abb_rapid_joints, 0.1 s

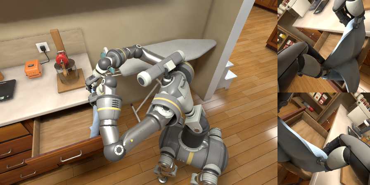R joints 149 1 -82 80 81 -71 41, 701 197 1038, 2 2 -100, 74 67 3, 0, tips 15 34 104, 18 47 106, 3 44 104, -10 41 102, -23 42 92. L joints 146 72 -66 128 81 -107 70, 603 292 1055, 0 0 -100, -94 -34 0, 0, tips 12 -33 105, 14 -45 105, 6 -38 53, -9 -36 47, -18 -35 42. Torso joints 77. Camera 137 764 1768, 28 -65 -71, -92 -40 0
T_ROB_R: MoveAbsJ [148.8,1.4,-81.8,80.5,80.8,-70.9,41.3], vmax, fine, tool0;
T_ROB_R: g_MoveTo 0.0;
T_ROB_R: Set_thumb [14.9,34.3,103.7];
T_ROB_R: Set_index [18.1,47.4,105.6];
T_ROB_R: Set_middle [3.5,44.0,103.9];
T_ROB_R: Set_ring [-10.3,40.6,102.0];
T_ROB_R: Set_little [-23.1,42.4,92.0];
T_ROB_L: MoveAbsJ [146.0,72.1,-65.9,128.5,80.6,-106.9,69.8], vmax, fine, tool0;
T_ROB_L: g_MoveTo 0.0;
T_ROB_L: Set_thumb [11.8,-32.7,104.5];
T_ROB_L: Set_index [14.0,-44.8,105.3];
T_ROB_L: Set_middle [5.6,-37.8,53.0];
T_ROB_L: Set_ring [-8.6,-36.1,46.7];
T_ROB_L: Set_little [-18.3,-35.2,42.4];
Set_torso [77.3];

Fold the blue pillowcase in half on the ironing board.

T_ROB_R: Set_thumb [14.8,52.7,95.0];
T_ROB_R: Set_index [16.8,35.3,101.0];
T_ROB_R: Set_middle [3.7,41.2,102.7];
T_ROB_R: Set_little [-23.0,42.8,92.0];
T_ROB_L: Set_thumb [14.8,-54.5,94.6];
T_ROB_L: Set_index [17.6,-24.5,95.4];
T_ROB_L: Set_middle [5.6,-37.8,52.9];
T_ROB_L: Set_ring [-8.7,-36.2,46.4];
T_ROB_L: Set_little [-17.8,-34.5,43.0];
